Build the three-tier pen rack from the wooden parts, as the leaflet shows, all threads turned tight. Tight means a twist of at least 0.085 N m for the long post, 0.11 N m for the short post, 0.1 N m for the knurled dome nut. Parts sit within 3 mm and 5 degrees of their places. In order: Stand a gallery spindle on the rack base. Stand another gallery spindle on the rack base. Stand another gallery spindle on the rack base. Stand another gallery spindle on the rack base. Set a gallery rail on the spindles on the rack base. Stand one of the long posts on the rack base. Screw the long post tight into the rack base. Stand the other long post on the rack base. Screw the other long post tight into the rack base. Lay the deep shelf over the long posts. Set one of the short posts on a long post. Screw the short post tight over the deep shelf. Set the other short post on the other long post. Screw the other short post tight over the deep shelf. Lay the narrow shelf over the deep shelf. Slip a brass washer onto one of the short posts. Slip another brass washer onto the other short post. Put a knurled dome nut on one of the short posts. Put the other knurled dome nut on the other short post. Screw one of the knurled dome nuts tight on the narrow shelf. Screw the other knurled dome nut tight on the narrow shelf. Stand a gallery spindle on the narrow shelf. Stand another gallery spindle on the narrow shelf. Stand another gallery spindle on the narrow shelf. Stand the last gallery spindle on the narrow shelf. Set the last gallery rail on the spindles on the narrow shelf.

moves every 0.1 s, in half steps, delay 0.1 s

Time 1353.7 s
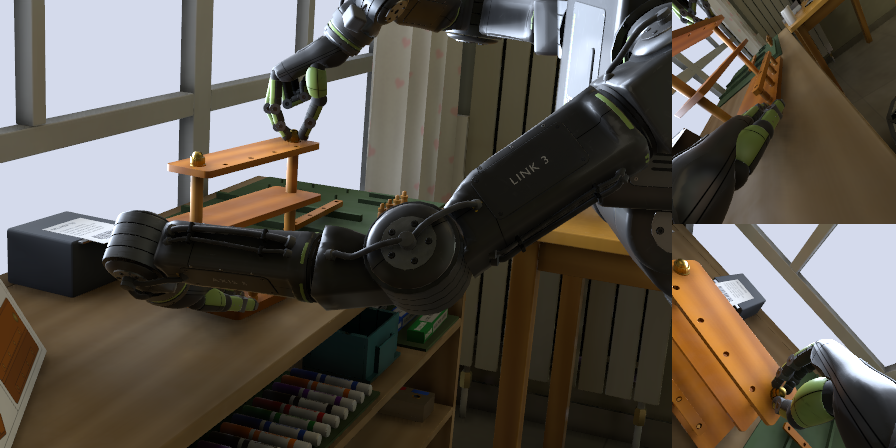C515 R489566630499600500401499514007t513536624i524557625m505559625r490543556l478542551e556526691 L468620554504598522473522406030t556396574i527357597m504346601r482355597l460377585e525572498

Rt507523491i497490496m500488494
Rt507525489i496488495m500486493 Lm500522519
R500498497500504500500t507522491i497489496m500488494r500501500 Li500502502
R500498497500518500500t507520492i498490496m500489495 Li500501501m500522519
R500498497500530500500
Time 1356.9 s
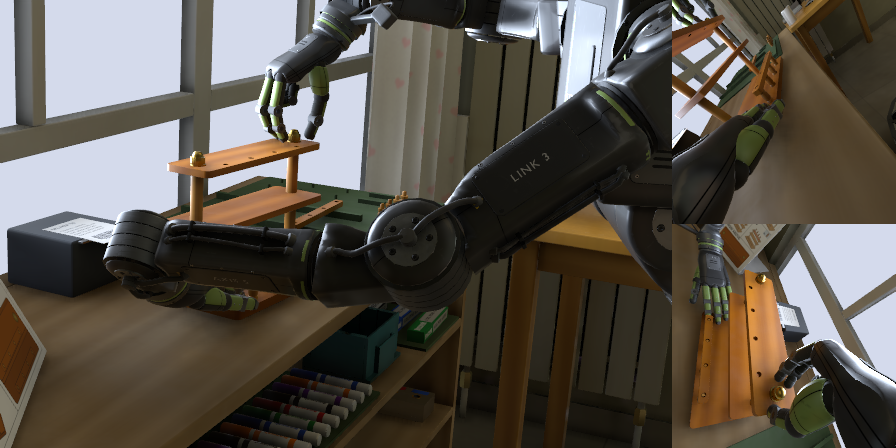C515 R488566631500600501415500448027t515525624i524568625m506568626r490540564l479540558e565526694 L467620554504597522473522406030t556396574i527357597m505346602r482355597l460377585e525571498

Li500501500
Lm499524520
hold
Li499501502
R501498499 Li499501501
Rt500505500i500495500m500495500 Li499501502
R503498497
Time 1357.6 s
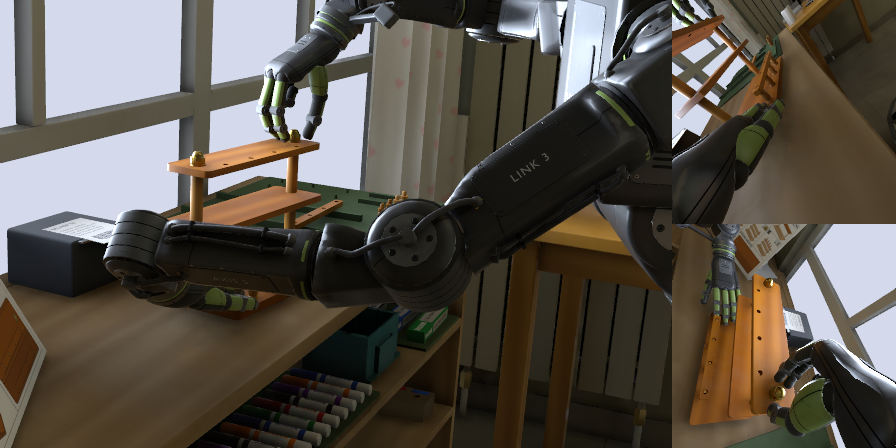C515 R488566631500600500415500447026t515526624i524567625m506568626r490540566l478540559e565526694 L468620554504597522473522406029t556396574i527357597m504346602r482355597l460377585e525571498

R501498499t500505500i500495500m500494500
Rt500504500i500495500m500494500 Li500500501
Rt500504500i500495500m500494500
Rt500504500i500500499m500497500
Rt500502500i500501499m500500499 Li500503503
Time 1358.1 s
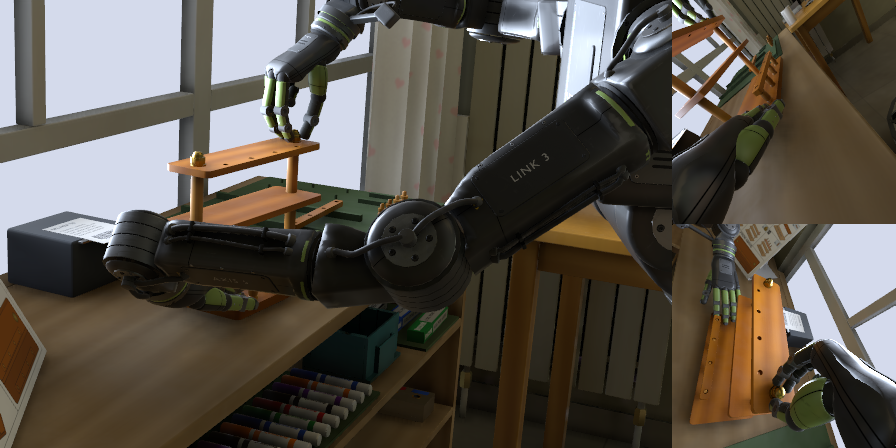C515 R488566631499600500415500447012t515533625i524561626m506560626r490540566l478540559e565526694 L468620554504597522473522406030t556396574i527356597m504346602r482355597l460377585e525571498

Rt501510497i499493498m500494497r500500499l501500499
Rt502520492i498487496m500488494r500500497l501500497
Ri498486496 Li500500499
Rt502519493m499488495r500500497
Rr500500497l500500498
